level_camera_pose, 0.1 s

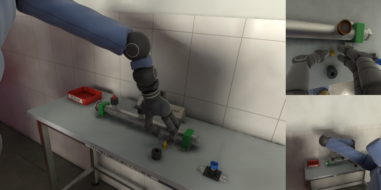R 101 447 648, 33 94 6, 81 -25 -54, 20, tips 0 -23 177, 15 18 177, -15 22 179. Base. Camera 1293, 1 40 92, 100 -4 0
R525612412533594506581475446020t500500500i500500500m500500500 B500500500

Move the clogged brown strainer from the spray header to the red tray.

R525603412529595505582478446031t500496500i500508501m500505500
